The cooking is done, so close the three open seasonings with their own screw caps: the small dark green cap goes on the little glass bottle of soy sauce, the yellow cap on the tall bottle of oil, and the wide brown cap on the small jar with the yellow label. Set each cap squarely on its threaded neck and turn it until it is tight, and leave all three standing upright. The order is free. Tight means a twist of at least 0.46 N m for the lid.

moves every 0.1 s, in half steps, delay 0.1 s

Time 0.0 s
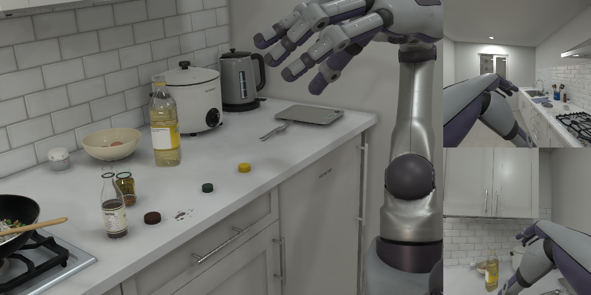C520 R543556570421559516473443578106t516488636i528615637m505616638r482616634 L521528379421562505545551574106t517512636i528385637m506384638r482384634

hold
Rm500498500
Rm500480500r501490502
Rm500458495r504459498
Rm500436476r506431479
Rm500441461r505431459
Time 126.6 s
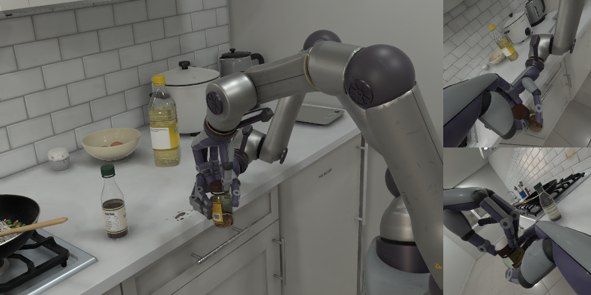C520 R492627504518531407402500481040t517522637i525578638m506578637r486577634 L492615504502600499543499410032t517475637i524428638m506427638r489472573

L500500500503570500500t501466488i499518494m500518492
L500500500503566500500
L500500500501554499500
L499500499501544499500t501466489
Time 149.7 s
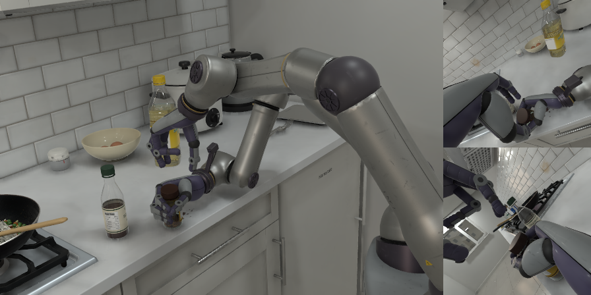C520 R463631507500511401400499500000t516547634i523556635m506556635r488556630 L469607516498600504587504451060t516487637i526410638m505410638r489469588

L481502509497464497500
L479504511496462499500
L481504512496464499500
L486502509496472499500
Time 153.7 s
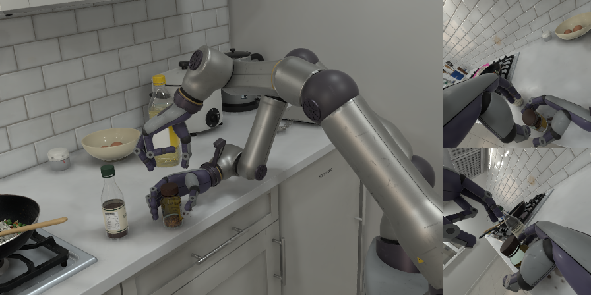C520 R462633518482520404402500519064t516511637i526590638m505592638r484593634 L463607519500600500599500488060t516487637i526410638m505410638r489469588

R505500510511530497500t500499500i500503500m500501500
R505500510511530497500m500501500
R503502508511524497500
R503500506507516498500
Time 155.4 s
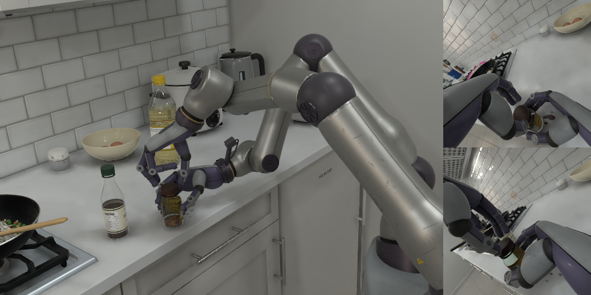C520 R463634522458531415410500545049t516517637i525582638m505582638r485583634 L463619520500600500599500488046t517478637i525416638m505415637r489470587

Rt500505500i499494500m500499500r500495500 L501508501
Rt500508498i500496499m500499499r500495500 L500506500
Rt501521495i499490497m500495498r500497499 L500502500
Rt503533491i499484495m500491497r500495499
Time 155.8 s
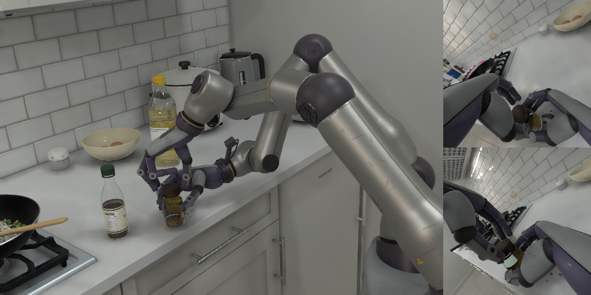C520 R463634522458531415410500545043t517519637i525578638m505580638r486578634 L463621520500600500599500488051t517483637i526415638m505415638r489469588

Rt503534490i499481495m500490497r500494498
Rt502534490i498480495m500489497r500495499
hold
hold
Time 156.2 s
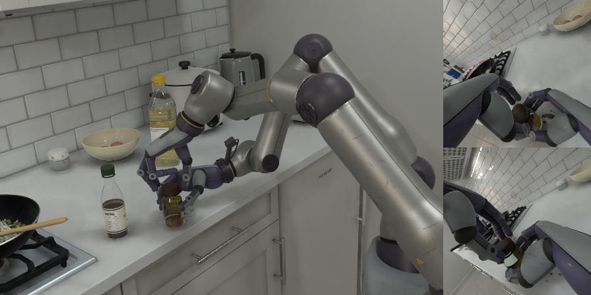C520 R463634522458531415410500545040t517522637i525578638m506579637r486578634 L463621520500600500599500488051t517483637i526415638m505415638r489469588

hold
L499506499
L499510499
hold
hold
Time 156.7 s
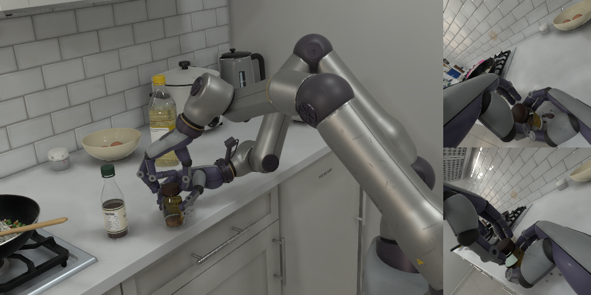C520 R463634522458531415410500545040t517522637i525578638m506579637r486578634 L462622520500600500599500488051t517483637i526415638m506415638r489469588

hold
Lt500495500i499506500m500505500
hold
Lt500495500i499506500m500505500
Lt500496500i499506500m500505500
Lt500496500i499506500m500505500
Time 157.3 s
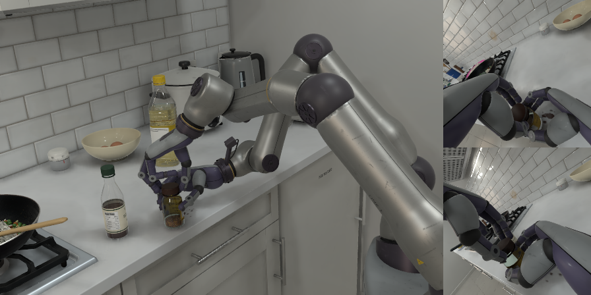C520 R463634522458531415410500545040t517522637i525578638m505579637r486578634 L462622520500600500599500488042t517478637i525421638m505420638r489469588

Li499506500m500505500
Lt500501500i499506500m500505500
Lt500494499i500504499m500503499
Lt501481496i499509497m500508497r500501496
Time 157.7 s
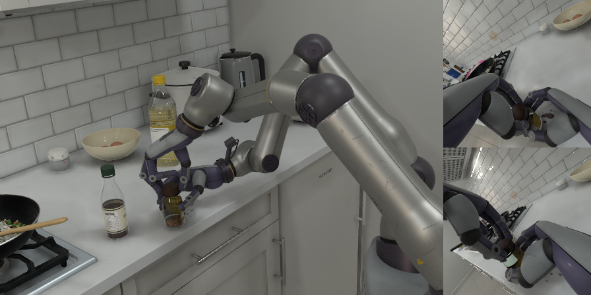C520 R463634522458531415410500545040t517522637i525578638m505579638r486578634 L462622520500600500599500488035t517477637i524426639m506424638r489469588

Lt503468490i499514495m500513494r500502495
Lt503466489i499516495m500515494r500501495
Lt503466489i499518494m500517493r500501495
Lr500501495
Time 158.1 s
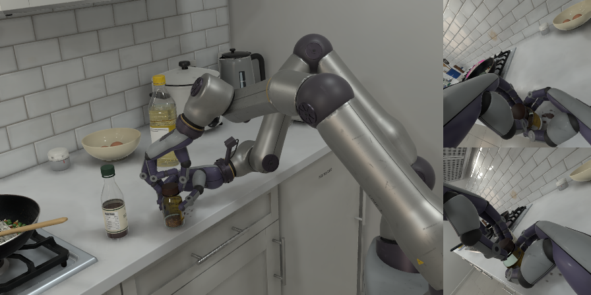C520 R463634522458531415410500545040t517522637i525578638m505579638r486578634 L462622520500600500599500488031t517474636i524427638m506425638r489471584

Lr500501495
Lr500501495
L500500500500504500500r500501495
L500500500500514500500r500501495
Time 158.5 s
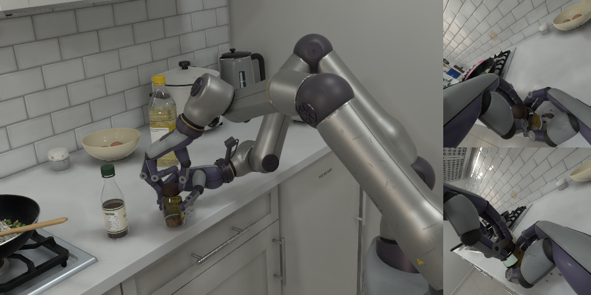C520 R463634522458531415410500544040t517522637i525578638m506579638r486578634 L462622520500600500599500488031t517474637i524428638m505425638r489472577

L500500500500522500500r500500495
L500500500500526500500
L500500500500524500500
Rt501534490r500495499 L500500500500522500500
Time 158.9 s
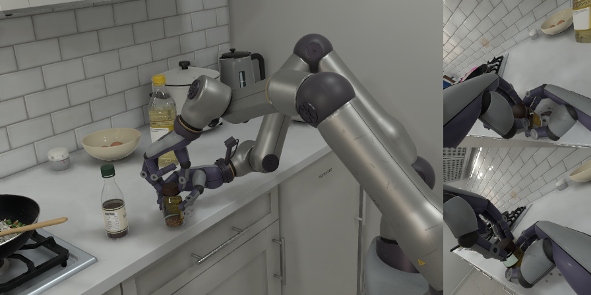C520 R463634522457531415411500545040t517522637i525578638m506579637r486577634 L462622520500600499596500472031t521474637i524427638m506427637r489472571

L500500500500516500500t497466488m500514494r500500499
hold
hold
L501500499500508500500t494467488
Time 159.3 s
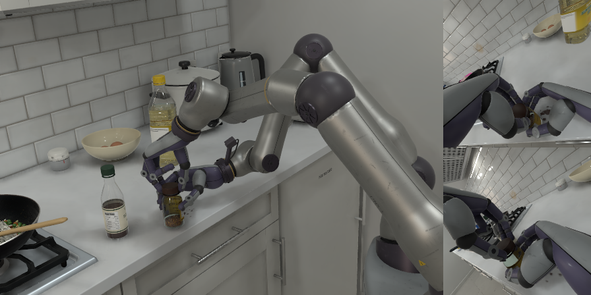C520 R463634522457531415411500545040t517522637i525578638m506578637r486577634 L462622520500600499593500464030t522474637i524427638m505427637r489472571

L503500500500514500500
L500500500501516499500
L500500500500516500500
Lt492467489
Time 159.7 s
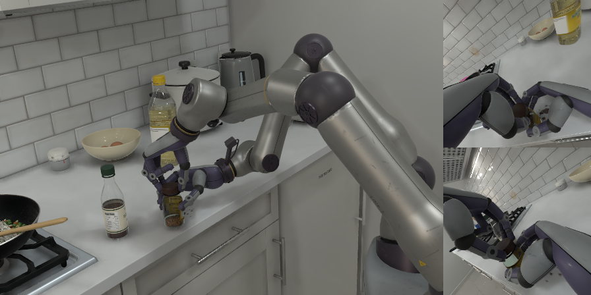C520 R463634522457532415411500545040t518521637i525577638m505578637r486577634 L463622520500600499590500456030t523474636i524427638m506427637r489472570

Rt499535490m500491498r500495499
hold
Lt490467488
hold
L500500500501506499500
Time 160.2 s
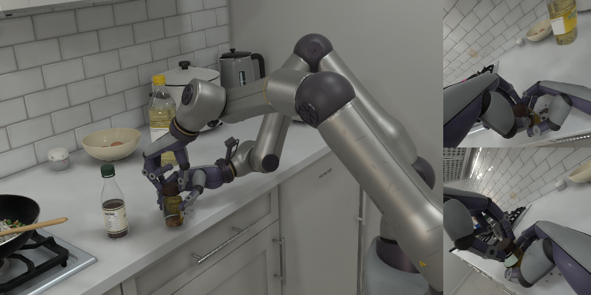C520 R463634522457532416411500546040t518521637i525577638m505578637r486576634 L463622520500600499589500455030t523474637i524427638m505427637r489472570

L500500500501510499500t489467488
Rt498535489 L500500500500512500500
L500500500500512500500
Lt488467488
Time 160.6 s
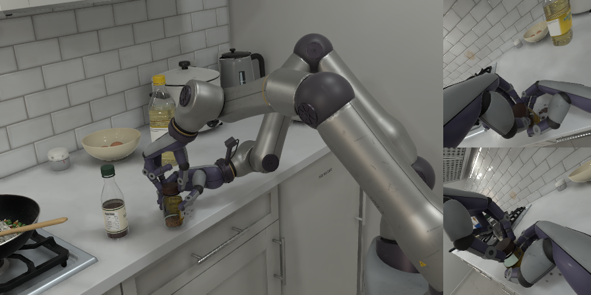C520 R463634522456532416411500546040t518521637i525577638m505578637r486576634 L463622520500600499587500450030t522474637i524427638m505427637r489472570

L500500500500506500500
Lt487467488
hold
Lt486467488
Rt497535489i499482495 L501500499501506501500
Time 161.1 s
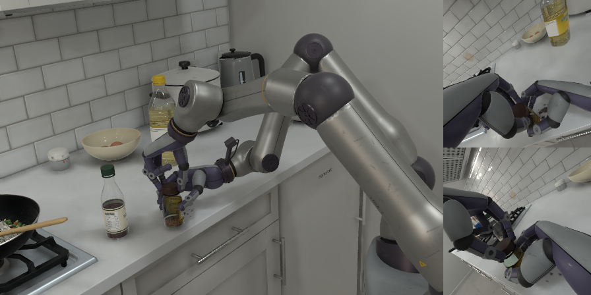C520 R463634522456532416411500546039t518521637i525577638m506578637r486576633 L463622520500600499586500449030t522474637i524427638m506427637r489472570

L501500499500508500500
L500500500500508500500t485467487i499518494
L500500500500508500500
hold
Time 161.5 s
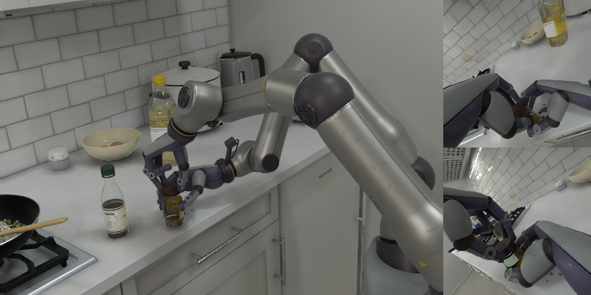C520 R463634522456532416411500546039t518521637i525577638m505578637r486576633 L463622520500600499585500447030t522474637i524427638m506427637r489472570

hold
Rt496535489i499483495 Lt494475493i499514496m500511496
Lt495492498i500505499m500504499
Lt500501500i500499500m500499500
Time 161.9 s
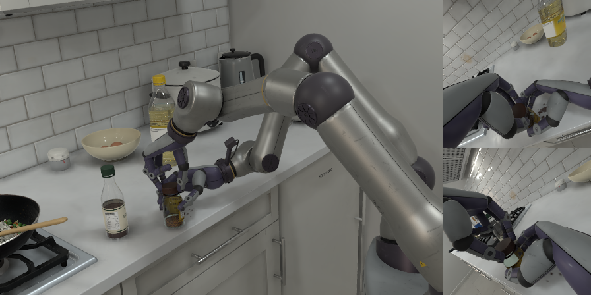C520 R463634521456532416411500546039t518521637i525576638m506578637r486576633 L463622520500600499584500446030t522474637i524427638m506427637r489472570

Lt498501500i500499500m500498500
Lt498501500i500498500m500498500
Lt497502500i500498500m500497500
Lt497505500i501494500m500494500r500500503
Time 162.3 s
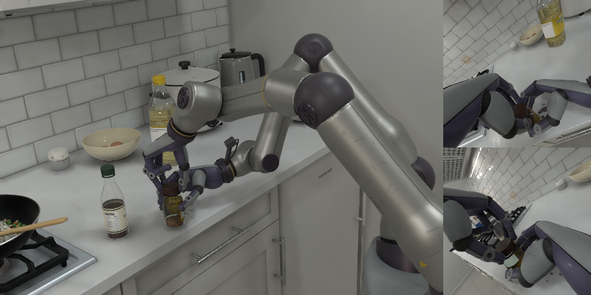C520 R463634521457532415411500545039t517521637i525576638m505578637r486577634 L463622520500600500584500445035t523476637i525425638m506425637r489472570

R499502501499500501500 Lt494509500i501490500m500490500r500499510
Lt493508500r500499512
R500502500 Lt496503500r500498511
Lt499499500r500498508
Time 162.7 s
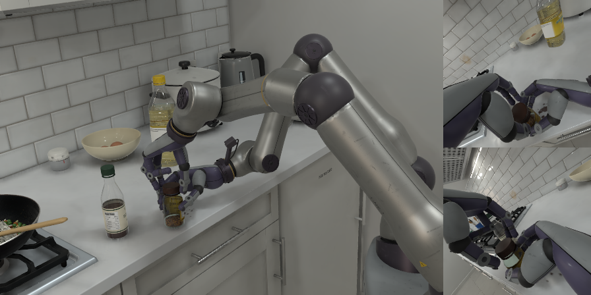C520 R463634522457531415411500545039t517521637i525576638m506578637r486577634 L463622520500600500583500445053t517485637i526415638m505415638r489471581

Lt500498500r500498506
hold
hold
L500482500t500505500i501495500m500494500
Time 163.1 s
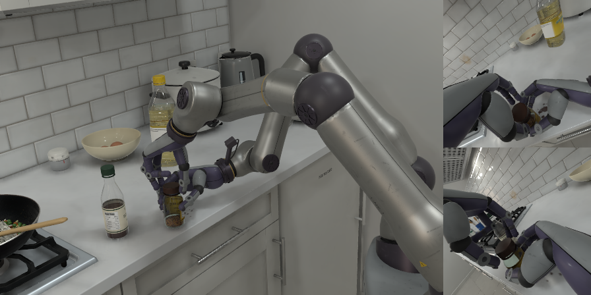C520 R463634521457531415411500545039t516521637i525576638m505578637r486577634 L463622520500600500583500445052t517483637i526414638m506414638r489469587

R499500501 L500464500t500511500i501489500m500489500
R500492500 L501444499501500501500t500516500i501484500m500484500
R494482503500500500500 L502432491502500504500t500517500i502483500m500483500
R478476518500498500500 L511428464506496514500t500514500i501488500m500486500
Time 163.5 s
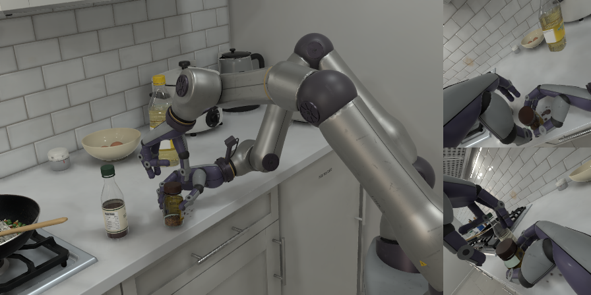C520 R463633522457531415411500545039t514522637i525576638m505579638r486578634 L463613520499600500583501445078t516496637i527401638m505401638r489469588

R459478536501494499500 L518436438512490522500i501492500
R446486548503492497500 L524440422517488529500
R436496556501492496500 L527452419517490529500
R436498556501492496500 L530468416515492525500
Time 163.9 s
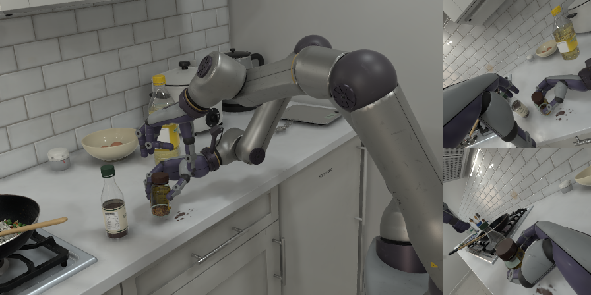C520 R453630529462533413409501540039t513522637i525576638m506579638r486579634 L466599507481598509585521452100t516507637i528390638m505390638r489469588

R440500554503494497500 L530486416514492521500
R440498554501494499500t502534490i499484496r500492498 L527506414511494518500
R439498553501494499500 L527524414509496514500
R439502553501494499500 L525530425506496508500
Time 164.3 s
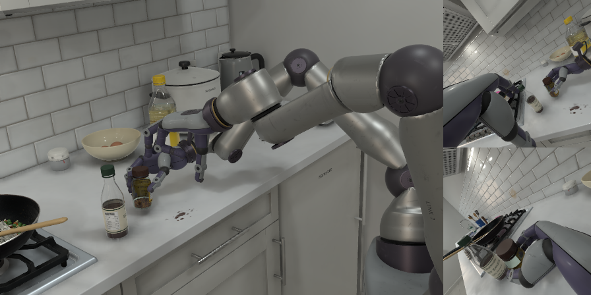C520 R440629541469535412406503535039t513522637i525576638m506579638r486579634 L472597489465592516582539459100t516507637i528390638m506390638r489469588

R440506551501494499500t503534490 L520526440505498507500
R457516542500494497500 L510518466
R478524521 L502510483
R495524506
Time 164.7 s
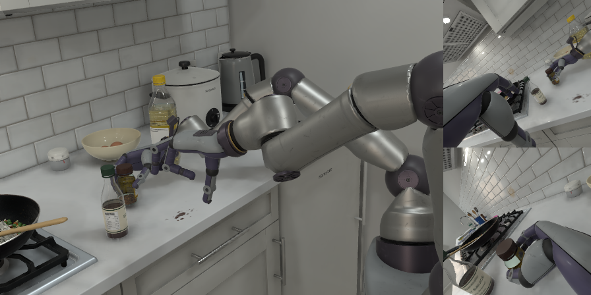C520 R430631550474537411405505530039t514522637i525576638m506579638r486579634 L476601478460590519581544461100t516507637i528390638m506390638r489469588

R500514497 L499500499
R501510499 L500500500500498500500
hold
Rt502534489r500493498 L499500501500500500500
